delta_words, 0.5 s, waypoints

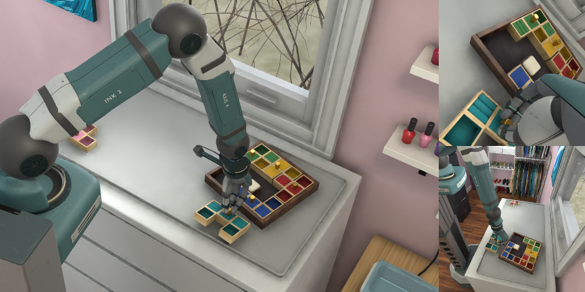R 93 1163 1002, -23 89 -39, 59 45 67, 6, tips 16 37 123, 24 59 124, 6 59 125. Base. Camera 1222, 4 69 73, 100 -6 0

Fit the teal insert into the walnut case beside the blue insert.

R right 21 up 56 away 30 tipaway 0 close 6t500505498i499498499m500495498 B500500500
